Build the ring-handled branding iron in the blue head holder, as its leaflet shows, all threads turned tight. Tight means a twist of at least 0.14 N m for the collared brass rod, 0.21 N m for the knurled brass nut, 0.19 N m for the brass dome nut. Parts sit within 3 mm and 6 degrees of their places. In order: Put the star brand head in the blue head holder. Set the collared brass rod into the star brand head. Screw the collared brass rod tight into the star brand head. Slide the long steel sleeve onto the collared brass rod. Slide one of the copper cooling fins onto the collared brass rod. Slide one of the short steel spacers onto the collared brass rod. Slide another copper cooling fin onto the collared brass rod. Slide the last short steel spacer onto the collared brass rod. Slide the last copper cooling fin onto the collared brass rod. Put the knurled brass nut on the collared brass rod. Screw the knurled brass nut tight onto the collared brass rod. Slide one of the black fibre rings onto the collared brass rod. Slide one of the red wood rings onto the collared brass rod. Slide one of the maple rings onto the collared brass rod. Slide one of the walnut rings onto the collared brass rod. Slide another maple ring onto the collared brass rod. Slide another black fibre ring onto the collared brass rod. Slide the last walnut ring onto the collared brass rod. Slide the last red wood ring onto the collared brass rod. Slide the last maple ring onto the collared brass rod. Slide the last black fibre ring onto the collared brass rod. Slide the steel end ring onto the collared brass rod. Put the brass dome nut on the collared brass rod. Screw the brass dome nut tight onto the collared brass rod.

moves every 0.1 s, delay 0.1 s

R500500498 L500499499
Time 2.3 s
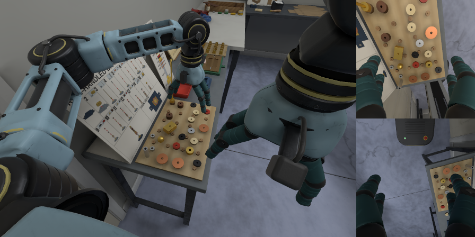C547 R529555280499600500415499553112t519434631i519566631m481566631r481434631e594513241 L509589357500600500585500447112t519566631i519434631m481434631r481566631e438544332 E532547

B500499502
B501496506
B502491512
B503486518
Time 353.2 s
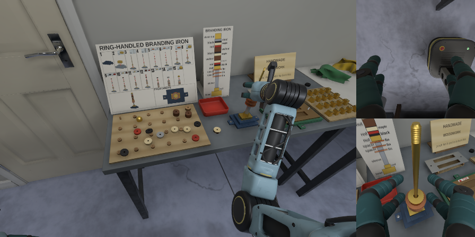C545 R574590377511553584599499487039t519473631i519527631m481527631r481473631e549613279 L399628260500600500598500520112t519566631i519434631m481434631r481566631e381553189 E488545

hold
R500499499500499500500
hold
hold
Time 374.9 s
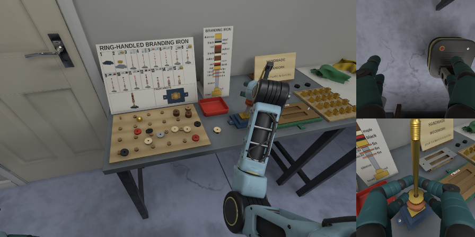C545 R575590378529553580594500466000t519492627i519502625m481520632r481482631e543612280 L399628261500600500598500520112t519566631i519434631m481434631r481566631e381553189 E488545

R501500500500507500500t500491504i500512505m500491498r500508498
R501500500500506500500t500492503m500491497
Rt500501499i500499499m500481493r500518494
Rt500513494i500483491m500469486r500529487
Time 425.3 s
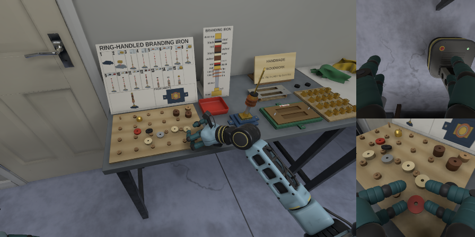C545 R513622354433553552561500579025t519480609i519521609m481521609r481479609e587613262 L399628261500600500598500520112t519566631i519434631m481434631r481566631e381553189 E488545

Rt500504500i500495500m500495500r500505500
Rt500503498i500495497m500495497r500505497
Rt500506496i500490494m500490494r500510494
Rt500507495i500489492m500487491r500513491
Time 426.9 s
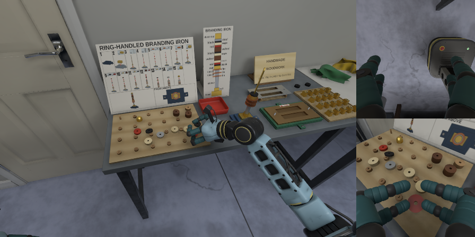C545 R513616354433553552561500579013t519486609i519515609m481517611r481483611e588612264 L399628261500600500598500520112t519566631i519434631m481434631r481566631e381553189 E488545

R506458502500501500500
R513448505500502500500m500493496r500507496
R524445510500505499500m500493495r500507495
R534447515499508499500
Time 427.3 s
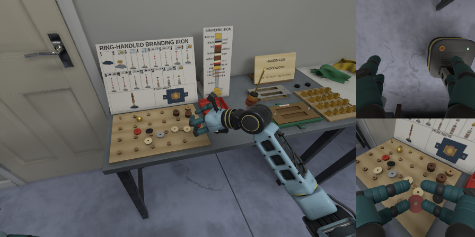C545 R515604355433553553562500578013t519485609i519515609m481517610r481483610e588610269 L399628261500600500598500520112t519566631i519434631m481434631r481566631e381553189 E488545

R541450518499510499500m500492495r500508495
R543451519499510499500m500492495
R544451519499510499500m500492494r500508494
R544451519499510499500m500491494r500509494
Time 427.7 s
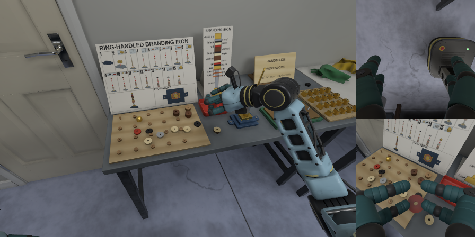C545 R529585361441555559571500571013t519485609i519515609m481517610r481483610e592603277 L399628261500600500598500520112t519566631i519434631m481434631r481566631e381553189 E488545

R544452519499511499500
R544452519499511499500m500491494
R544452519499510499500r500510493
R544453518500510499500m500490493
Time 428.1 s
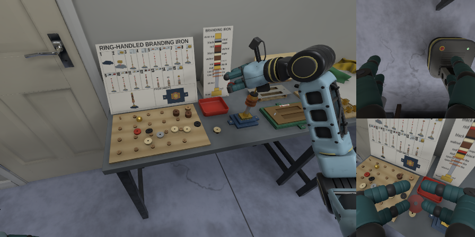C545 R544569368449556565579500562013t519485609i519515609m481517610r481483610e595594285 L399628260500600500598500520112t519566631i519434631m481434631r481566631e381553189 E488545

R544460518500509499500
R543469518500508499500r500511492
R541481517m500489492
R537491516
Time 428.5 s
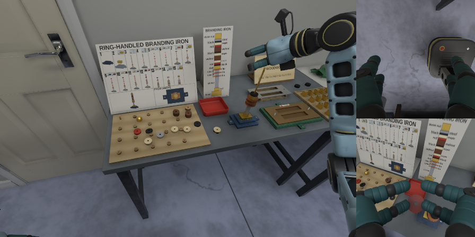C545 R559556375456557569584500554013t519485609i519515609m481517610r481483610e598584291 L399628260500600500598500520112t519566631i519434631m481434631r481566631e381553189 E488545

R533500514
R528505511m500488492r500512491
R519509507m500488491
R510511503
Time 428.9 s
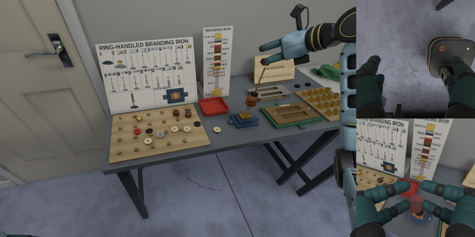C545 R570556379456557569585500553013t519485609i519515609m481517610r481483610e600581291 L399628260500600500598500520112t519566631i519434631m481434631r481566631e381553189 E488545

R504509501r500513490
Rm500487491
Rm500487490
hold
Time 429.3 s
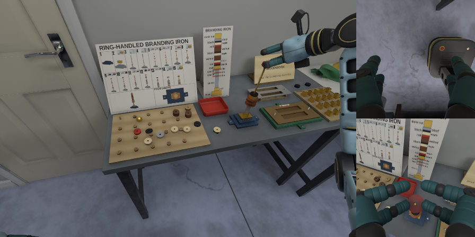C545 R572559380457557570585500553013t519485609i519515609m481517610r481483610e601583290 L399628260500600500598500520112t519566631i519434631m481434631r481566631e381553189 E488545

Rm500486490r500514489
hold
R500500499m500486489
R499502499500500499500r500514488
Rm500485489r500515488
R499502499501500499500m500485488
Rr500515488
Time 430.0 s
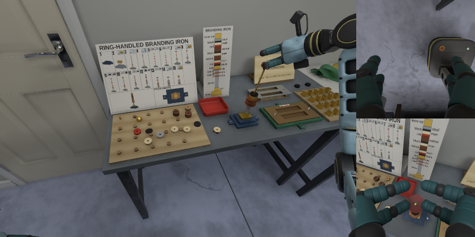C545 R571559380457558570585499553013t519485609i519515609m481517610r481483610e601583290 L399628260500600500598500520112t519566631i519434631m481434631r481566631e381553189 E488545

hold
Rm500484488r500516487
Rm500484487
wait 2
R500500498500500499500m500483486r500517486
R500502498
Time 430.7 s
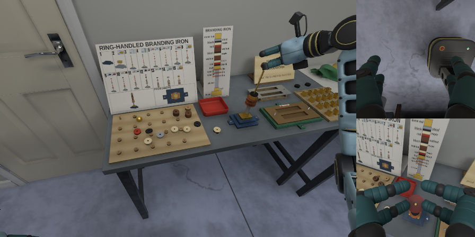C545 R571560380458557570585498553013t519485609i519515609m481517610r481483610e601583289 L399628260500600500598500520112t519566631i519434631m481434631r481566631e381553189 E488545

R500504499
R500504499
Rm500482485r500518485
hold
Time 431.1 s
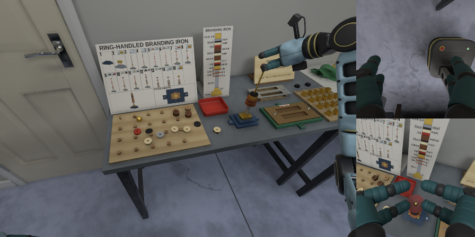C545 R571561380458558570585497553013t519485609i519515609m481517610r481483610e601584289 L399628260500600500598500520112t519566631i519434631m481434631r481566631e381553189 E488545

hold
Rm500482484r500518484
Rm500481484r500519484
R501505499
R501516499
R500528499m500481483r500519483
R500539499
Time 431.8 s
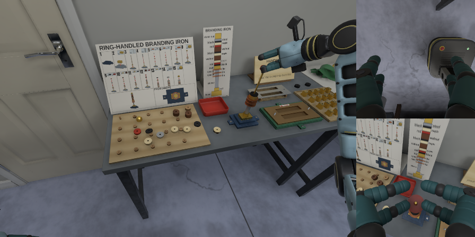C545 R571563380458557570585497553013t519485609i519515609m481517610r481483610e601585288 L399628260500600500598500520112t519566631i519434631m481434631r481566631e381553189 E488545

R500543500m500480483r500520483
R501544499m500480482
R500541499r500520482
R500536499
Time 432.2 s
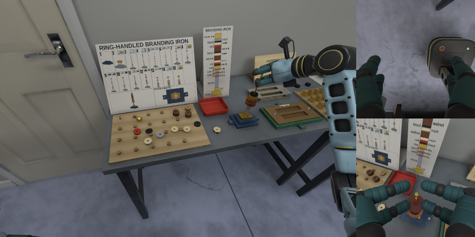C545 R571577380458558570585497553013t519485609i519515609m481517610r481483610e600592282 L399628260500600500598500520112t519566631i519434631m481434631r481566631e381553189 E488545

R500526499m500479481r500521482
R500514499r500521481
R500506499
Rm500479480
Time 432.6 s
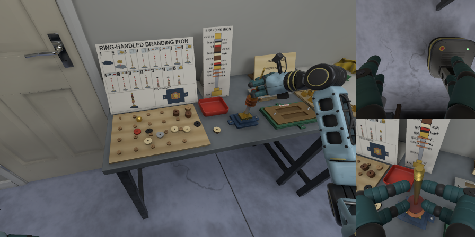C545 R571587380458558570585497553013t519485609i519515609m481517610r481483610e599597278 L399628260500600500598500520112t519566631i519434631m481434631r481566631e381553189 E488545

hold
Rr500522480
Rm500498499r500502499
Rt500495506i500505506m500503505r500497505
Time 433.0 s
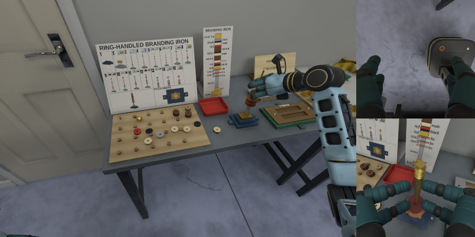C545 R571587380458558570585497553013t519485609i519515609m481517610r481483610e599597278 L399628261500600500598500520112t519566631i519434631m481434631r481566631e381553189 E488545

Rt500481518i500519518m500517517r500483517
Rt500464522i500538522m500536522r500463522
Rt500459515i500545515m500544515r500456516
Rt500468504i500531506m500531506r500468506
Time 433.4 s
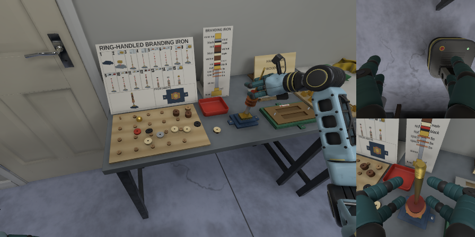C545 R571587380458558570585497553049t519466627i519531626m481532626r481469625e599597278 L399628261500600500598500520112t519566631i519434631m481434631r481566631e381553189 E488545

Ri500519499m500519499r500481499
Rt500493499i500508499m500508499r500492499
hold
R501499498t500504500i500495500m500495500r500505500
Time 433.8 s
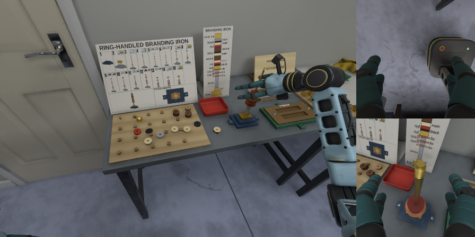C545 R571587380458558570585497553112t519435631i519564631m481564631r481436631e599597278 L399628260500600500598500520112t519566631i519434631m481434631r481566631e381553189 E488545

R506498491t500512500i500488500m500488500r500512500
R511497481i500488500m500488500
R517496471t500511500i500489500m500489500r500511500
R517495464t500511500i500489500m500489500r500511500
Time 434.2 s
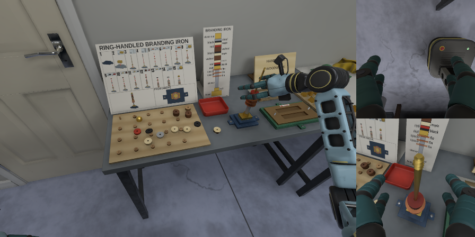C545 R573587378458558570585497553096t519444631i519556631m481556631r481444631e600597276 L399628260500600500598500520112t519566631i519434631m481434631r481566631e381553189 E488545

R503495460t500511500i500489500m500489500r500511500
R483494457t500511500i500489500m500489500r500511500
R463494459t500511500i500489500m500489500r500511500e498511478
R451496463t500511500i500489500m500489500r500511500
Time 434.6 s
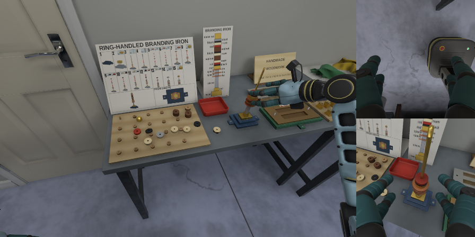C545 R574585365458557571585497553071t519457631i519544631m481543631r481456631e601601267 L399628261500600500598500520112t519566631i519434631m481434631r481566631e381553189 E488545

R443500471500499501500t500512500i500489500m500489500r500511500
R439504479500498501500t500501500i500497500m500497500r500503500
R436506486500497502500t500507498i500489498m500489498r500511498
R436508490t500504500i500496500m500496500r500504500
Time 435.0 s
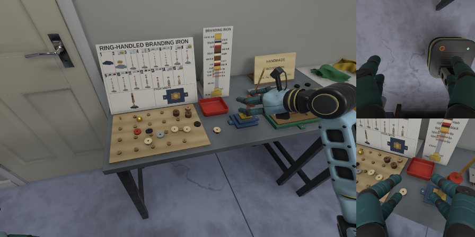C545 R559585356459557571585497552048t519469632i519533632m481533631r481467632e599604263 L399628261500600500598500520112t519566631i519434631m481434631r481566631e381553189 E488545

R435509492501497502500t500502499i500497499m500497499r500503499
R435509492t500510498i500484496m500484496r500516496
R435509492501497502500t500501500i500499500m500499500r500501500
R435509492t500499501
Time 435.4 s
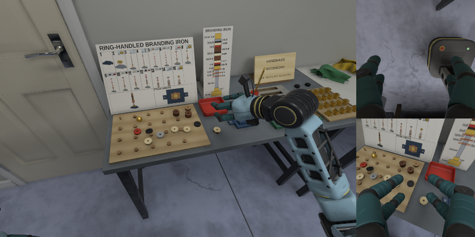C545 R535588353456556570584498555035t519474630i519525630m481525630r481474630e594607268 L399628261500600500598500520112t519566631i519434631m481434631r481566631e381553189 E488545

R435509492501497501500
R435509492501497501500
R435509492501497502500
R435509492
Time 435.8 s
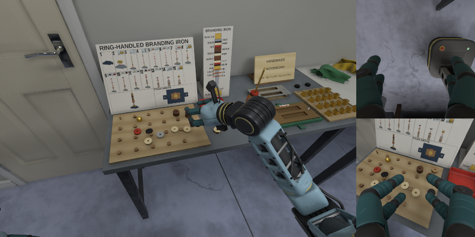C545 R515591351454556569583498556036t519473631i519526631m481526631r481474631e583610275 L399628261500600500598500520112t519566631i519434631m481434631r481566631e381553189 E488545

R435509492501497502500
R435510492e458504511
R437514492502497501500e461503507
R441519492502497501500e465503502
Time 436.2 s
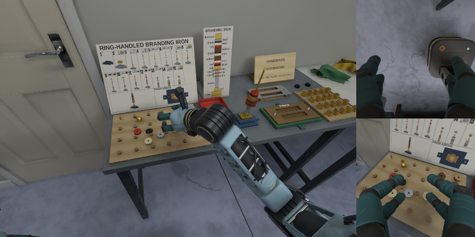C545 R491595349451555568581500558037t519473631i519527631m481526631r481473631e568612279 L399628261500600500598500520112t519566631i519434631m481434631r481566631e381553189 E488545

R452529493e475505494
R466538495e486507488
R480539496e497507486
R491533498e502506488
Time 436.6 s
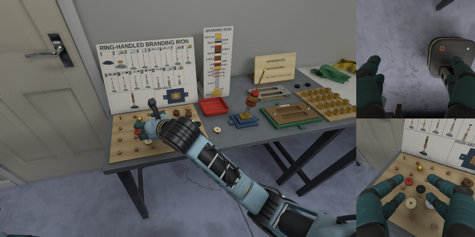C545 R475602347450553568580499560037t519473631i519527631m481526631r481473631e559614278 L399628261500600500598500520112t519566631i519434631m481434631r481566631e381553189 E488545

R497522498e504504492
R500511499
hold
hold
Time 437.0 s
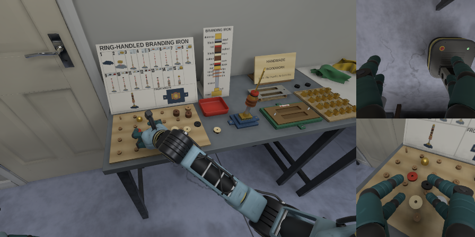C545 R471613347449553568580499560037t519473631i519527631m481526631r481473631e559615275 L399628261500600500598500520112t519566631i519434631m481434631r481566631e381553189 E488545

hold
R501504499500500501500
R501509499
R502514499
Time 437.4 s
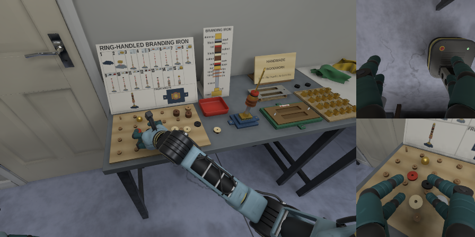C545 R471614347449553568580500560037t519473631i519527631m481526631r481473631e560615275 L399628261500600500598500520112t519566631i519434631m481434631r481566631e381553189 E488545

R502515499
R502515499500501500500
R501513499
R501508499
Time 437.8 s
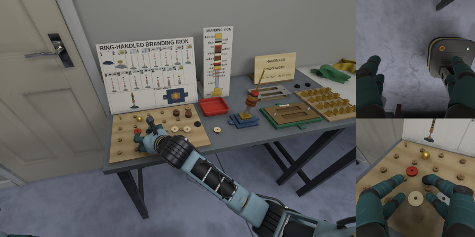C545 R471619347449553568580500560037t519473631i519527631m481526631r481473631e561616273 L399628261500600500598500520112t519566631i519434631m481434631r481566631e381553189 E488545

hold
hold
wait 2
Rt500505500i500495500m500496500r500505500
hold
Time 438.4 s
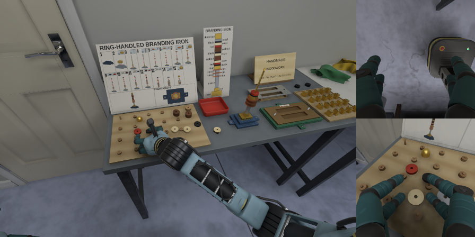C545 R471621347449553568580500560037t519473631i519527631m481526631r481473631e561617272 L399628261500600500598500520112t519566631i519434631m481434631r481566631e381553189 E488545

Rt500505500m500496500
Rt500501500i500499500m500499500r500501500
Rt500507498i500490498m500490498r500510498
Rt500513496i500481494m500481494r500519494
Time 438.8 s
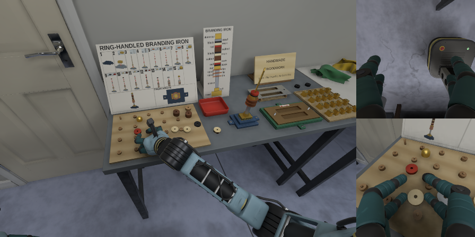C545 R471621347449553568580500560028t519478631i519522631m481523631r481477631e561617272 L399628261500600500598500520112t519566631i519434631m481434631r481566631e381553189 E488545

Rt500516494i500477490m500476490r500524490
Rt500495502i500506502m500500501r500500501
R501496499
R501489499
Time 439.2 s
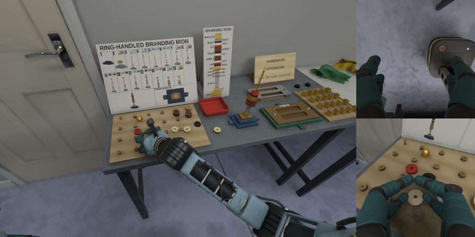C545 R471621347449553568580500560007t519486629i519510627m481521631r481479631e561617272 L399628261500600500598500520112t519566631i519434631m481434631r481566631e381553189 E488545

R501484500i500507502r500502500
R501482500t500499500
R501486499r500503499
R501491499m500498499
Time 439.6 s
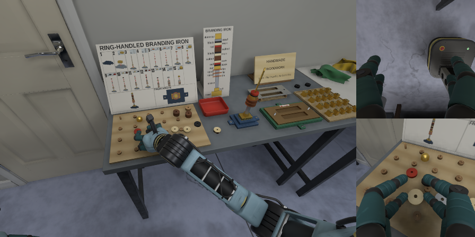C545 R471616347449553568580500560024t519480631i519520631m481522632r481478632e560616273 L399628261500600500598500520112t519566631i519434631m481434631r481566631e381553189 E488545

Rr500503499
Rm500497499r500503499
hold
Rr500503499
R501497499
R501487499m500496499e499497508
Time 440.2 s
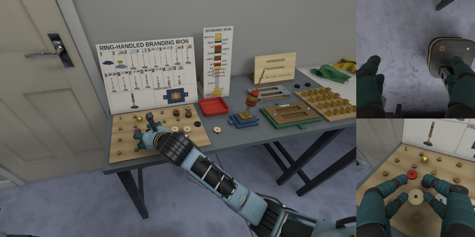C545 R471615347449553568580500560024t519480631i519520631m481522631r481479631e559616274 L399628261500600500598500520112t519566631i519434631m481434631r481566631e381553189 E488545

R502475500r500504499
R510462503
R521453506m500496499
R536454510500501500500m500495499
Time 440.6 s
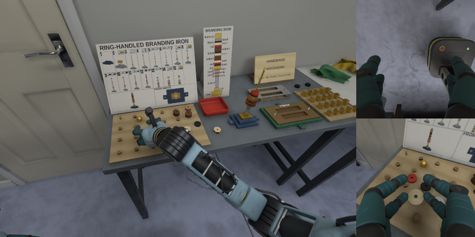C545 R472608347449553568580500560024t519480631i519520631m481522631r481479631e559615277 L399628261500600500598500520112t519566631i519434631m481434631r481566631e381553189 E488545

R547459513e521489515
R555464516500502500500e527488514
R557466517e529488512
R558467517500502500500m500495499r500505498e528488511
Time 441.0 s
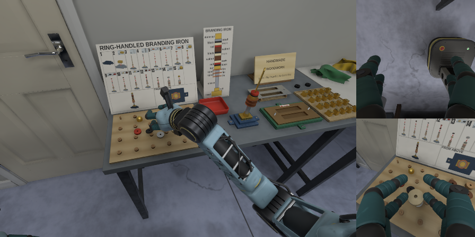C545 R486593351450553569581500559024t519480631i519520631m481521631r481479631e564611282 L399628261500600500598500520112t519566631i519434631m481434631r481566631e381553189 E488545

R558467517500502499500e527486510
R559468517e526485510
R559468517500502499500e525484509
R559467518500502500500m500494498e524484509
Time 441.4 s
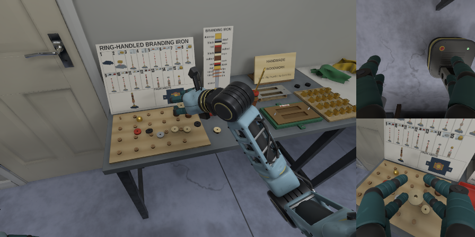C545 R502584356451553569582500558024t519480631i519520631m481521631r481479631e574607285 L399628260500600500598500520112t519566631i519434631m481434631r481566631e381553189 E488545

R559467518500502500500r500505499
R559467517500502500500
R558467517500502500500
R558467516500502500500r500506499
